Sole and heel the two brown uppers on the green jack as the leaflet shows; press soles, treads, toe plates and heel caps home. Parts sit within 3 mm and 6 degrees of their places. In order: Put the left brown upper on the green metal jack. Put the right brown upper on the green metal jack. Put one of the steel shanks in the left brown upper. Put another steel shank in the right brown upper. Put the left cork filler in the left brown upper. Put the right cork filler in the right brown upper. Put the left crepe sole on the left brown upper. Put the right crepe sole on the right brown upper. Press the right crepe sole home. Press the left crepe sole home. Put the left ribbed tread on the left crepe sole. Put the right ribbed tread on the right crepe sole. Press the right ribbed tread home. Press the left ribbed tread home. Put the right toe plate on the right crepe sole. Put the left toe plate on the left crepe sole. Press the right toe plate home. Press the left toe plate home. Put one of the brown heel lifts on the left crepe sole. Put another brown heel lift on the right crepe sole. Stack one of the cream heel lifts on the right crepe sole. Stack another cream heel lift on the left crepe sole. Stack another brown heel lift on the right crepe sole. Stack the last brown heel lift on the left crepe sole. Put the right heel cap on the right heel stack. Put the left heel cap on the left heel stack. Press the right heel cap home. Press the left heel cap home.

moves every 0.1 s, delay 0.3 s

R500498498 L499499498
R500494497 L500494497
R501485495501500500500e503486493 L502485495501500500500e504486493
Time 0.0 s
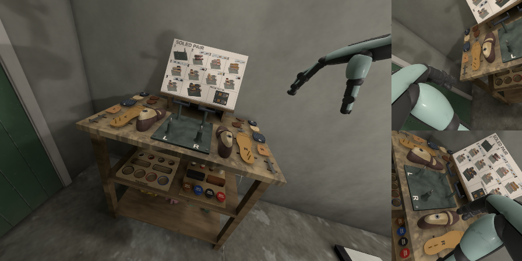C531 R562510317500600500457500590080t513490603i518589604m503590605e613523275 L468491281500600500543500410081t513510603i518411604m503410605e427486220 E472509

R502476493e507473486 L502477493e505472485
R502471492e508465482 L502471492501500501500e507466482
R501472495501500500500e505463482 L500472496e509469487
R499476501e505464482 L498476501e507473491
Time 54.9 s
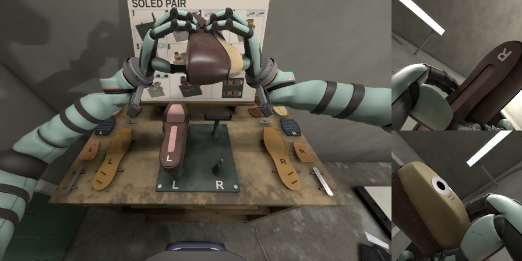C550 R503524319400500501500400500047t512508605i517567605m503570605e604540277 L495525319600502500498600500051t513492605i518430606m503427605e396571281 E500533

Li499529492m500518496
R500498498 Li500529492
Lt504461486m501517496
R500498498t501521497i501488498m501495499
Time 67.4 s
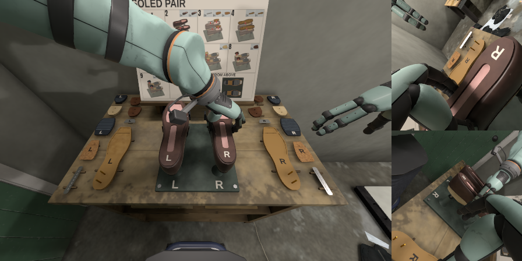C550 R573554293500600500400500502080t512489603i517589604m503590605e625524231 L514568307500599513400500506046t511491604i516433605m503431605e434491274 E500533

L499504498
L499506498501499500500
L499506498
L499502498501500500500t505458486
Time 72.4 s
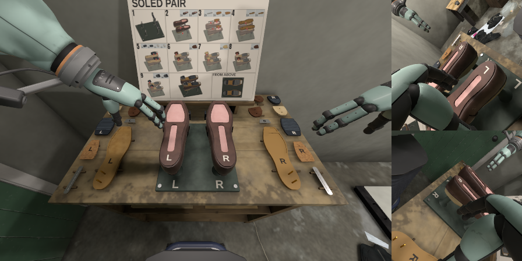C550 R573553293500600500400500502080t512489603i517589604m503590605e625524231 L462555300501600507400501503081t512508604i518414605m504413605e385504256 E500533

L449497493497500501500
L452497493497500501500
L460498494
L471499496498499501500
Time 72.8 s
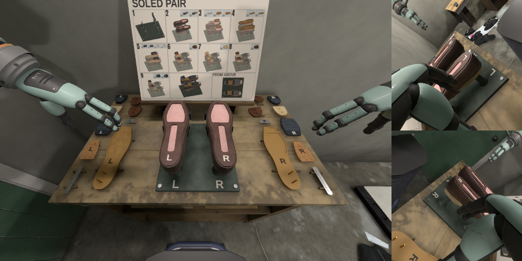C550 R573553293500600500400500502080t512489603i517589604m503590605e625524231 L439554297501600503400501502081t512508604i518414605m504413605e373515243 E500533

L483498497
L493498498
hold
hold
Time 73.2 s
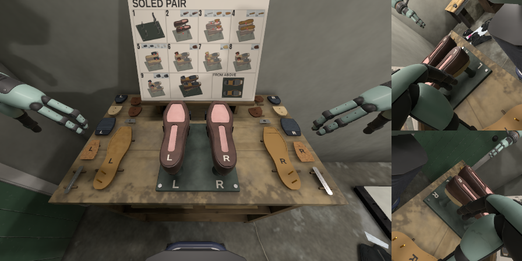C550 R573553293500600500400500502080t512489603i517589604m503590605e626524231 L424553296501600500400501501081t512508604i518414605m504413605e368522235 E500533

hold
hold
L501499499
hold
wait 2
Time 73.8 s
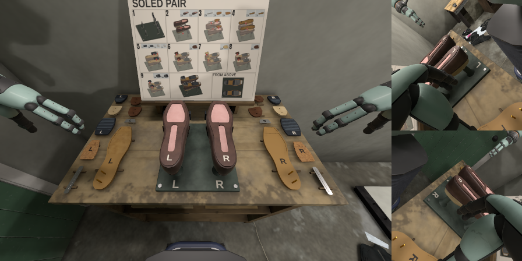C550 R573553293500600500400500502080t512489603i517589604m503590605e626524231 L423553295500600500400500501081t512508604i518414605m504413605e368522235 E500533

B502500499
B507499498
B510498497
B507498498
hold
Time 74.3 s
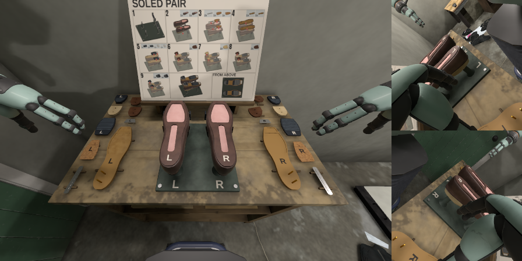C550 R573553294500600500400500502080t512489603i517589604m503590605e626524231 L423553295500600500400500501081t512508604i518414605m504413605e368522235 E500533

hold
hold
hold
hold
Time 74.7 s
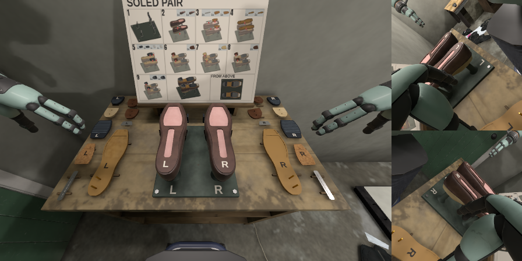C550 R573554293500600499400500502080t512489603i517589604m503590605e625524230 L423553295500600499400500501081t512508604i518414605m504413605e367522233 E500533

hold
hold
hold
hold
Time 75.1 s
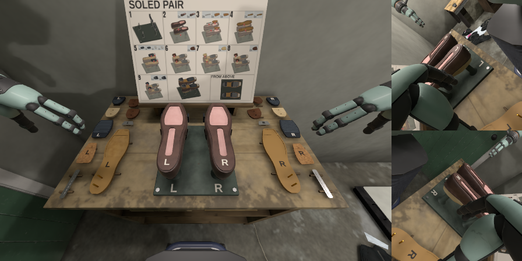C550 R573553294500600500400500502080t512489603i517589604m503590605e626524231 L423553296500600500400500501081t512508604i518414605m504413605e368522235 E500533

L501499499501501499500
L504498501502502497500
L509497502504504494500
L514496502507507491500
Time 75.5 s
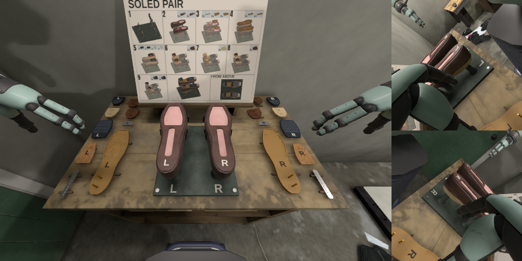C550 R573553293500600500400500502080t512489603i517589604m503590605e626524231 L423553295500600500400500501081t512508604i518414605m504413605e368522235 E500533

L518494503509509488500
L522492505512509485500
L526490507515508482500
L528486510517507479500
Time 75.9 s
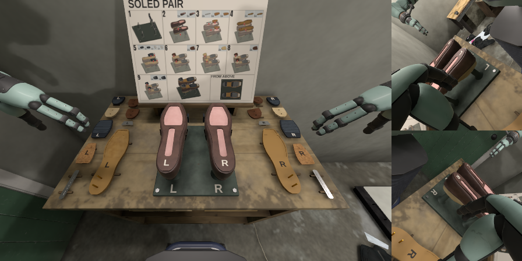C550 R573553293500600500400500502080t512489603i517589604m503590605e626524231 L428553297509599506401508508081t512508604i518414605m504413605e368522235 E500533

L527483514519504477500
L526480518521499477500
L522478522522494477500
L516479527521489479500
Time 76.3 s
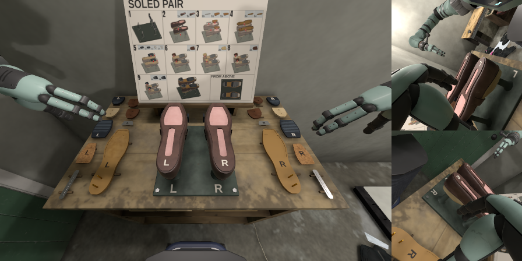C550 R573553293500600500400500502080t512489603i517589604m503590605e626524231 L440548301536590523408530524081t512508604i518414605m504413605e368522236 E500533

L507484533519482483500
L498491537516476487500
L488502538512472493500
L478514536506470501500
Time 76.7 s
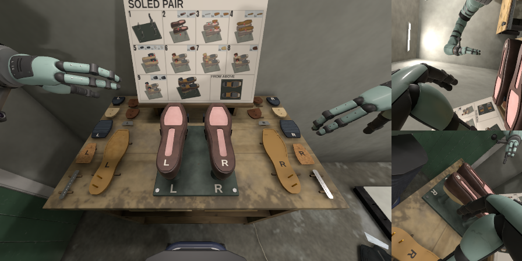C550 R573553293500600500400500502080t512489603i517589604m503590605e626524231 L450539312559563551419550531081t512508604i518414605m504413605e368523237 E500533

L468526532499469508500
L460535523492470512500
L454540512486473514500
L451541499480476515500
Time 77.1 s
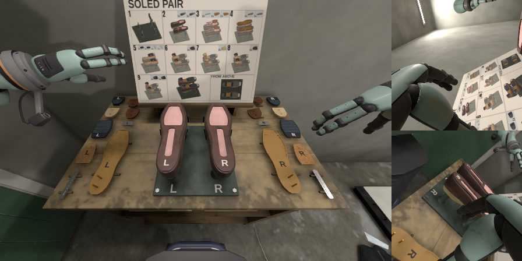C550 R573553293500600500400500502080t512489603i517589604m503590605e625524231 L445540330538546580417555508081t512508604i518414605m504413605e368524238 E500533

L452541486475481514500
L455537476473486511500
L462532468472492508500
L471526461472497505500e499501486
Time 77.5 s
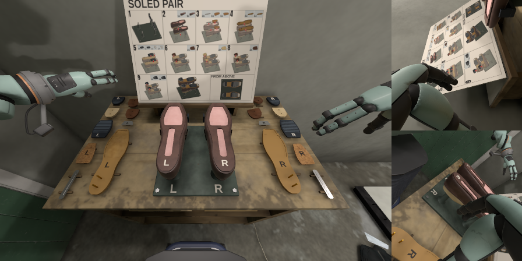C550 R573553293500600500400500502080t512489603i517589604m503590605e625524231 L425558336494565576413534464081t512508604i518414605m504413605e367525235 E500533

L479519457472502502500e500498487
L487512455475506499500e501498488
L494507457478509497500
L499501460481512495500
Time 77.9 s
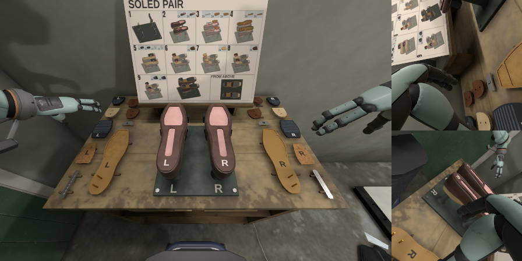C550 R573554294500600500400500502080t512489603i517589604m503590605e626524231 L408574323476587543416504446081t512508604i518414605m504413605e365528228 E500533

L501496463484513493500
L502493467488512493500
L503492472491511493500
L503492477493510493500
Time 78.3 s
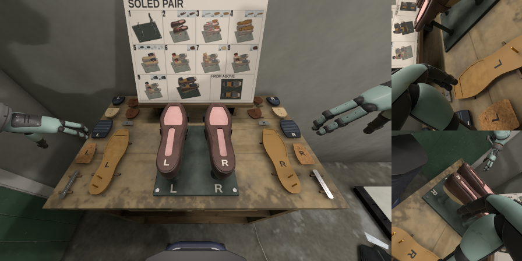C550 R573553293500600500400500502080t512489603i517589604m503590605e626524231 L405578303483597515409491459081t512508604i518414605m504413605e365528221 E500533

L503492483495509493500e501496498
L502493488496507495500
L501495492498504497500
L500497495
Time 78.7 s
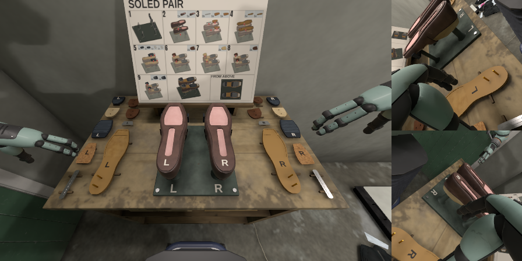C550 R573553294500600500400500502080t512489603i517589604m503590605e626524231 L406575291495600503403496476081t512508604i518414605m504413605e365528217 E500533

hold
hold
hold
hold
